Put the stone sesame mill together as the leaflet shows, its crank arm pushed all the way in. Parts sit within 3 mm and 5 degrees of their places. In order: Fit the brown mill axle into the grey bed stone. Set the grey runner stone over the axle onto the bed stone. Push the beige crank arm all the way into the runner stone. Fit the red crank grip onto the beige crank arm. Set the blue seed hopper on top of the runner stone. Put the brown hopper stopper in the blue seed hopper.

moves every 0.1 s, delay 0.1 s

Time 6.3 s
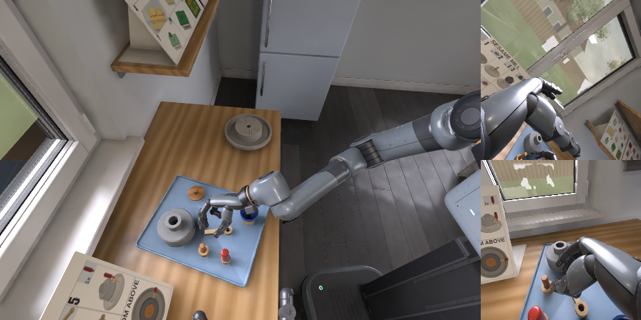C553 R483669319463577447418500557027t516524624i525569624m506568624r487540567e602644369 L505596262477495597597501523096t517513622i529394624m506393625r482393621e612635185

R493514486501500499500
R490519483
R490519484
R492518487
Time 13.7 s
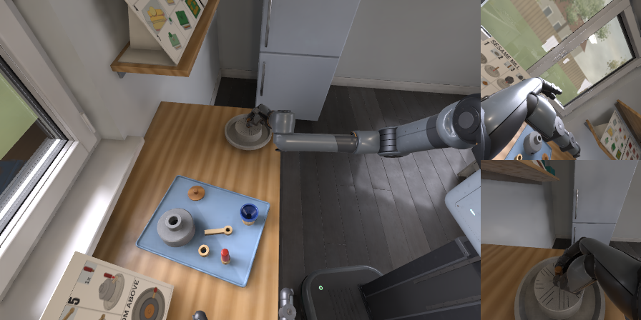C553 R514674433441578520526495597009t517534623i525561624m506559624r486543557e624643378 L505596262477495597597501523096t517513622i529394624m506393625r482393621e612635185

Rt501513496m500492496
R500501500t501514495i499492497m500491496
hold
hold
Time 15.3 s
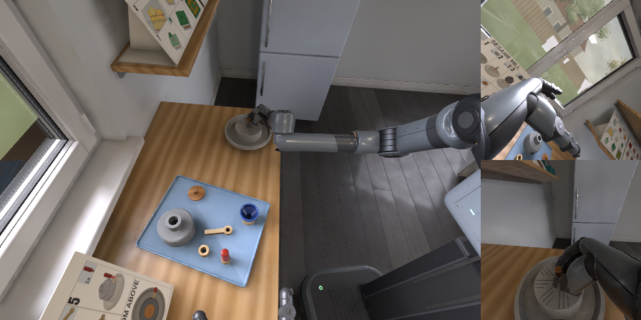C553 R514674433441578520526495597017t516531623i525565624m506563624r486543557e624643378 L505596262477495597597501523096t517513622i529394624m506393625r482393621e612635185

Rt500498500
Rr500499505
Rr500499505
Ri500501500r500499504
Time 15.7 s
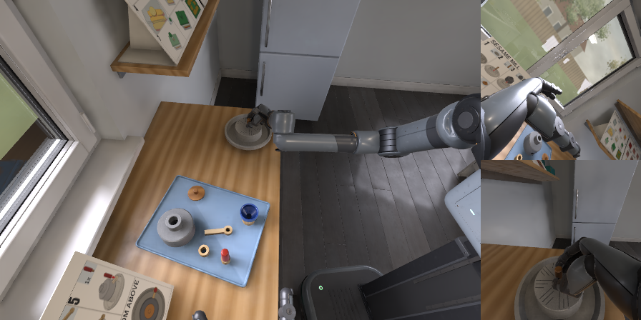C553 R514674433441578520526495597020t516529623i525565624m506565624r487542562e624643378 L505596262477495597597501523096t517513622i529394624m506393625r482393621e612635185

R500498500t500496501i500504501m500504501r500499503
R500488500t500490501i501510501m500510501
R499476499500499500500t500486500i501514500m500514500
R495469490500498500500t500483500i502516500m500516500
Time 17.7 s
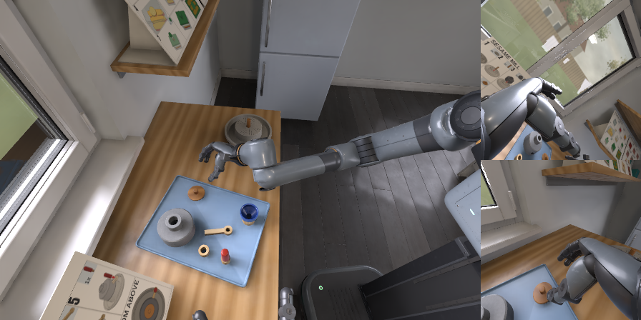C553 R476659360447582479460498592061t516507624i527585625m506585625r487540566e596642367 L505596262477495597597501523096t517513622i529394624m506393625r482393621e612635185

R477500452500488499500e475492485
R478502455500490499500e476491485
R480502460499492499500
R485504468499494500500
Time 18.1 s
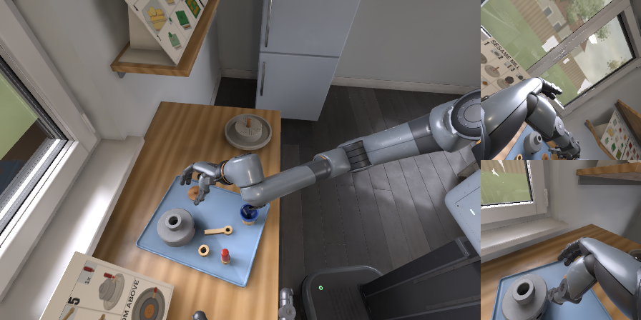C553 R465660340453583471446499584061t516507624i527585625m506585625r487540566e585639360 L505596262477495597597501523096t517513622i529394624m506393625r482393621e612635185

R490505478500496500500
R495503489
hold
hold
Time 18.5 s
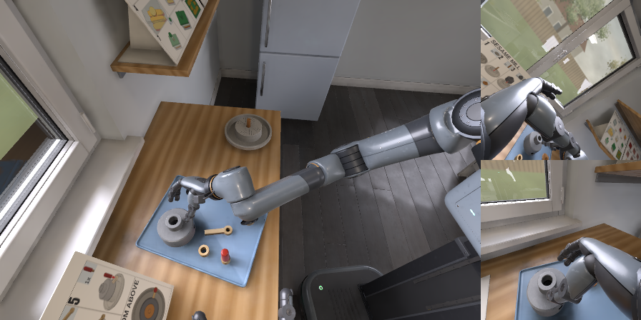C553 R461661332455583468442500582061t516507624i527585625m506585625r487540566e582638356 L505596262477495597597501523096t517513622i529394624m506393625r482393621e612635185

hold
hold
R496509497
R493518494
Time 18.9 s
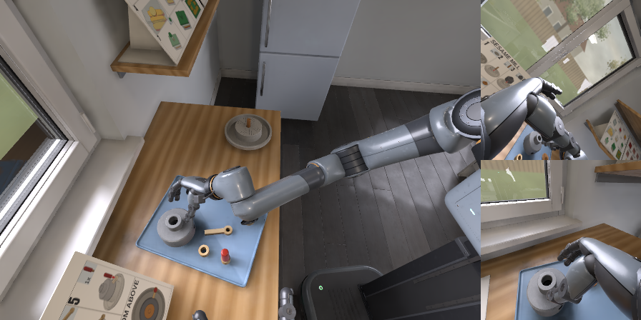C553 R461661332454583468442500582061t516507624i527585625m506585625r487540566e582638356 L505596262477495597597501523096t517513622i529394624m506393625r482393621e612635185

R490523491
R489523491
R490519493
R493513494
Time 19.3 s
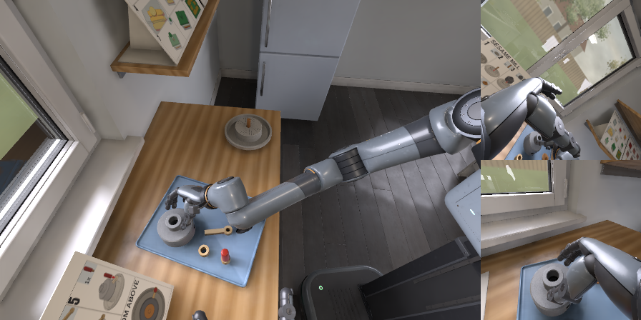C553 R456671329455583468442500582061t516507624i527585625m506585625r487540566e579637351 L505596262477495597597501523096t517513622i529394624m506393625r482393621e612635185

R497507497
hold
hold
Rt501502500i500498500m500497500
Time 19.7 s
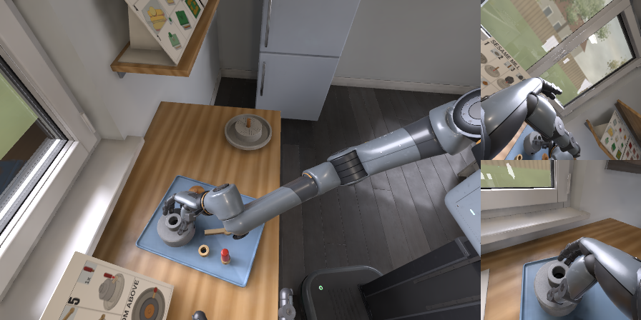C553 R455674328454583468442500582061t516507624i527585625m506585625r487540566e578636350 L505596262477495597597501523096t517513622i529394624m506393625r482393621e612635185

Rt501508500i499493500m500492500
Rt500512500i499489500m500488500
Rt500511500i499489500m500488500
Rt500510500i499494500m500495500
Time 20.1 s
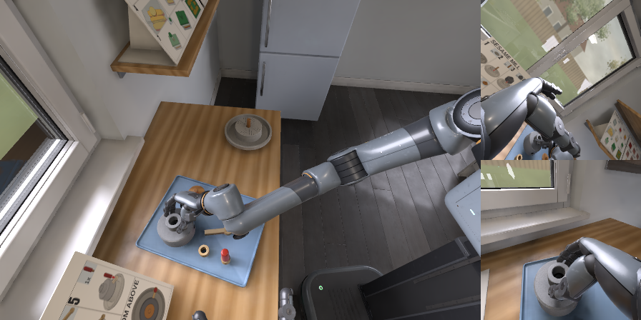C553 R455674328454583468442500582043t517516624i526576625m506575625r487540566e578636350 L505596262477495597597501523096t517513622i529394624m506393625r482393621e612635185

Rt501503499i500497499m500497499
R500500500t501516497i499492498m500492497r500500498
Rt502527493i499486497m500486495r500500497
Rt503531492i499485497m500485495
Rt503532491i499483496m500483495r500500497
Rr500500497
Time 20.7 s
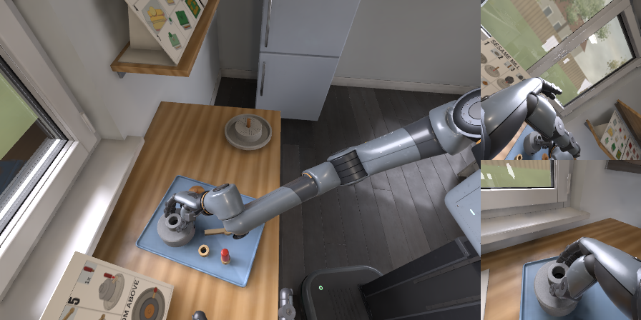C553 R455674328454583468442500582040t516518623i526574625m506574624r487540563e578636350 L505596262477495597597501523096t517513622i529394624m506393625r482393621e612635185

Rt504531491
Ri499483496r500500497
R500498500
R500490500
R501480501r500501498
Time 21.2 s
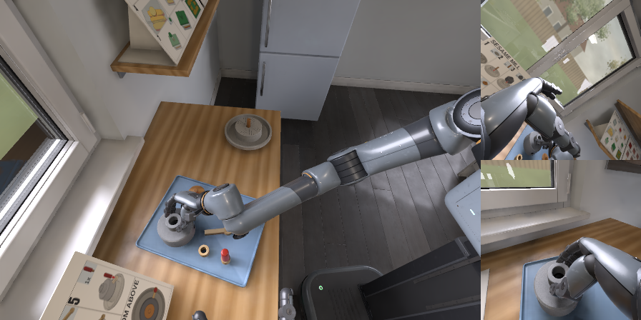C553 R455674328455583468442500582040t516518623i526574625m506574625r487540559e578636350 L505596262477495597597501523096t517513622i529394624m506393625r482393621e612635185

R502465506e499497512
R507455513
R517458528t506531491m500483494r500501499
R525471542500501500500
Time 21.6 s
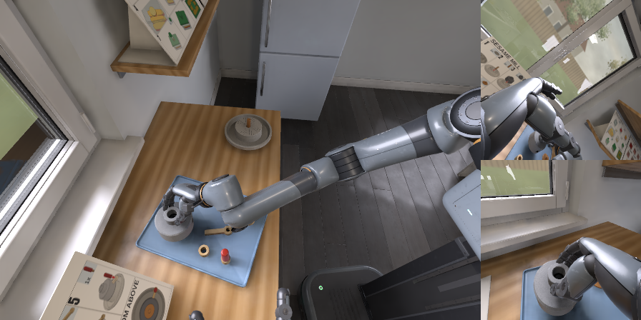C553 R456662332455583468442500582040t515518623i526574625m506574625r487541557e580637356 L504596262477495597597501523096t517513622i529394624m506393625r482393621e612635185

R527483550501502500500
R526488550501502500500
R526489549500503500500e526503530
R526489549500503500500e526500530
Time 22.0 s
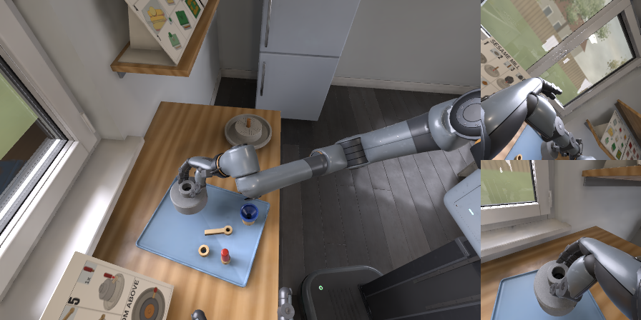C553 R468656352454584470445500583040t516518624i526574625m506574625r487542557e591639368 L504596262478495597597501523096t517513622i529394624m506393625r482393621e611635185

R527489548501502500500e527499527
R527489549501502500500e527498525
R527490549500503500500e527497523
R527490549500503500500e527496522
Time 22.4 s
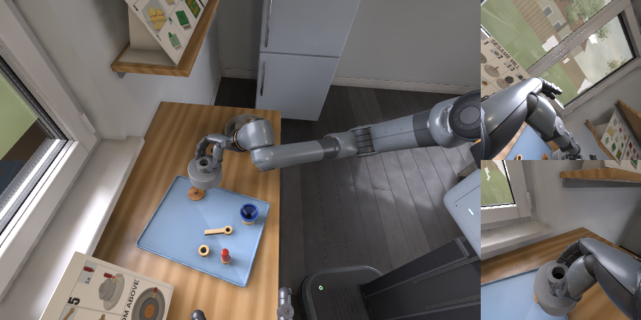C553 R480654373454584472448500585040t516518624i526574625m506574625r487542557e604639379 L504596262477495597597501523096t517513622i529394624m506393625r482393621e612635185

R527490548501503500500e526494520
R527490548501503500500e526493519
R527490549501503499500e525492518
R527490548e524492516
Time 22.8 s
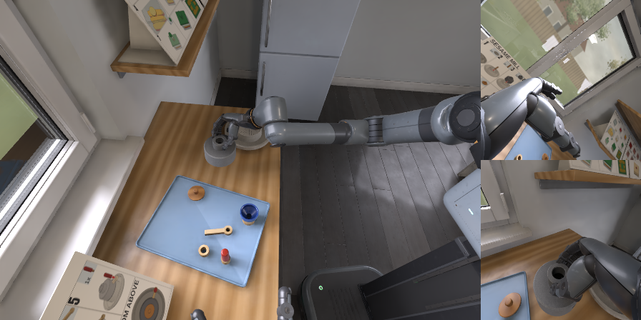C553 R491652393453584474451500587040t516518624i526574625m506574625r487542557e615636386 L504596262477495597597501523096t517513622i529394624m506393625r482393621e612635185

R527489549500502500500e525490515
R527490548500503500500e524490514
R527490548501503500500t506532491r500501500e522490513
R527491547501503500500e520490511
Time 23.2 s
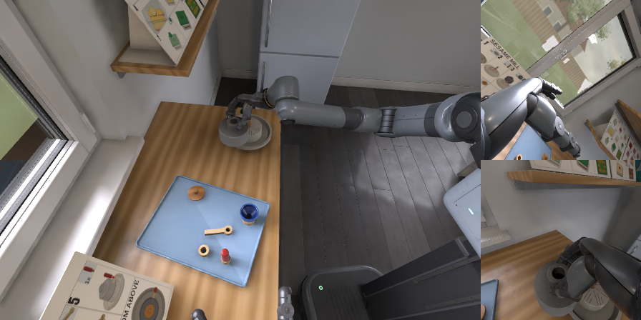C553 R502650414453585476454500589039t516518624i526574625m506574625r487542557e626632392 L504596262477495597597501523096t517513622i529394624m506393625r482393621e611635185

R526490545501502500500e518489510
R524492541501502500500e515490508
R518498530e511494505
R511502516e506497502
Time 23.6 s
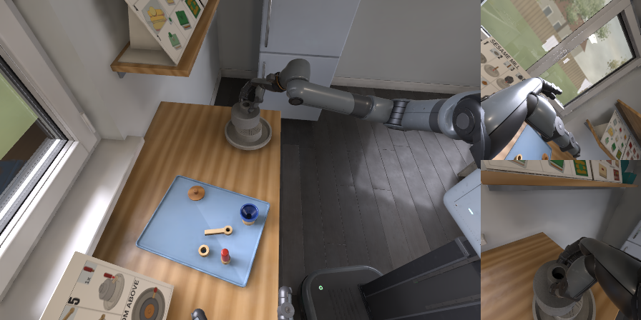C553 R513648433453585478457500590040t516518624i526574625m506574625r486543557e632629395 L504596262477495597597501523096t517513622i529394624m506393625r482393621e611635185

R505501505e502499500
Re500499500
hold
hold
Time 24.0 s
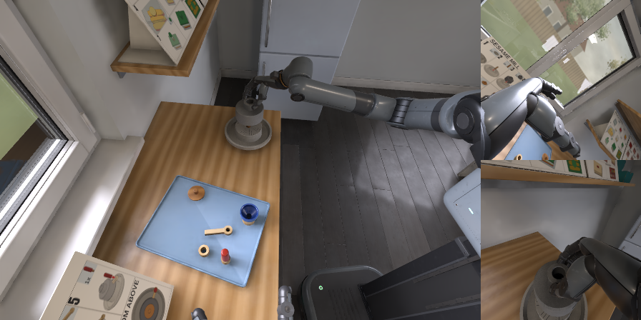C553 R514650436453585478457500590039t516518624i526574625m506574625r486543557e633629394 L504596262477495597597501523096t517513622i529394624m506393625r482393621e612635185

hold
hold
R503494499
R503493498500500500500
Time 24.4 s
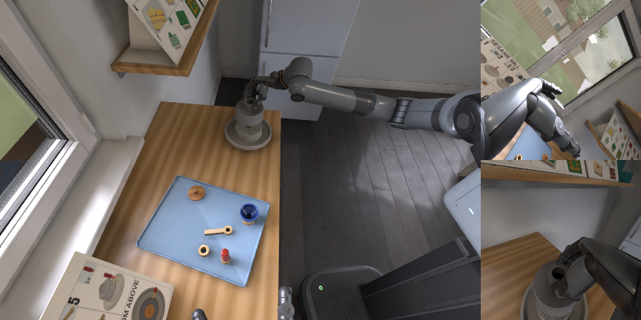C553 R514650435453585478457500590039t517518624i526574625m506574625r486543557e633629394 L504596262477495597597501523096t517513622i529394624m506393625r482393621e612635185

hold
R503494498
hold
hold
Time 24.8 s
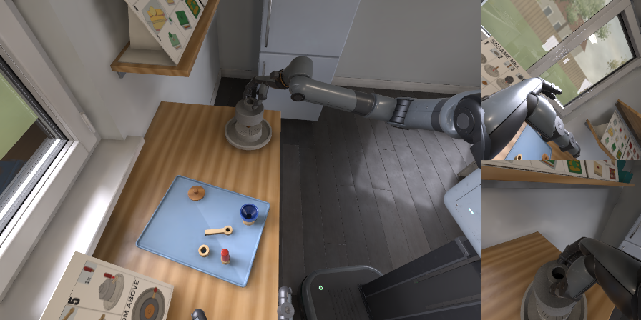C553 R515650435453585478457500590039t517518624i526574625m506573625r486543557e633629394 L504596262477495597597501523096t517513622i529394624m506393625r482393621e612635185

hold
R501497498
R501499496500500501500
R501500496
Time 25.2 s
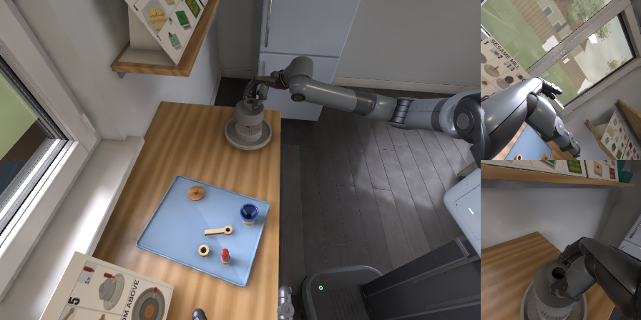C553 R515651435453585478457500590039t517518624i526574625m506574625r486543557e633629394 L504596262477495597597501523096t517513622i529394624m506393625r482393621e612635185

R501499497499500501500
R502500498
R502500498
R502500499
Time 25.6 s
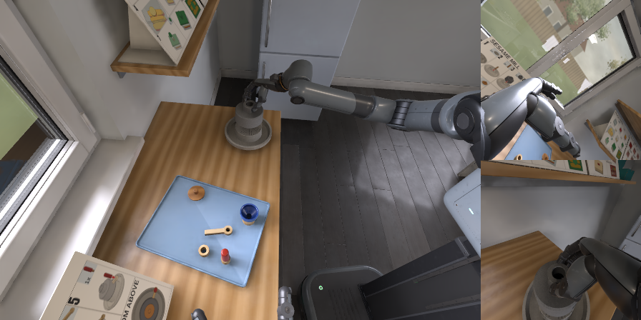C553 R514653434452585477457500590039t517518624i526574625m506574625r486543557e633630393 L504596262477495597597501523096t517513622i529394624m506393625r482393621e612635185

R502500499
R503501499
R502501499
R502500499
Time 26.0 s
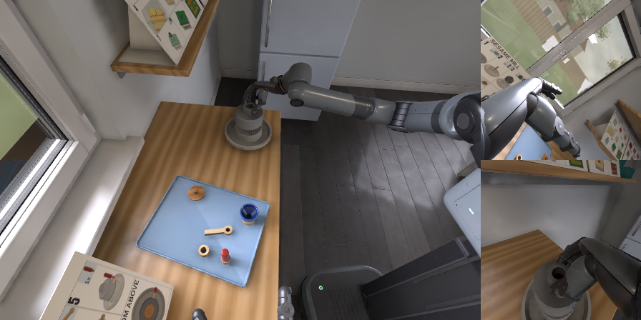C553 R514655434452585477457501590040t517518624i526574625m506574625r486543557e633631392 L504596262477495597597501523096t517513622i529394624m506393625r482393621e612635185

R502500498
R502501498
R502501499
R502500499
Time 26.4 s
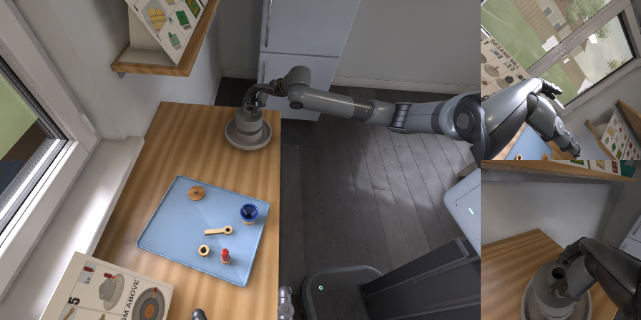C553 R514658434452585477457501590040t517518624i526574625m506574625r486543557e633632392 L504596262477495597597501523096t517513622i529394624m506393625r482393621e612635185

R502500499
R502501499
R502500499
R502500499
